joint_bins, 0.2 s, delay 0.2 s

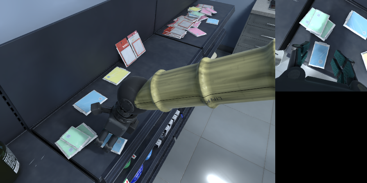R joints 127 -12 -33 88 -134 33 -9, 893 -426 48, 31 -21 -93, -57 -82 0, 77. Torso joints 787. Camera 889 -92 555, -17 -70 -69, -98 21 3

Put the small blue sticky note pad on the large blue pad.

125 128 128 127 129 127 128 175 128
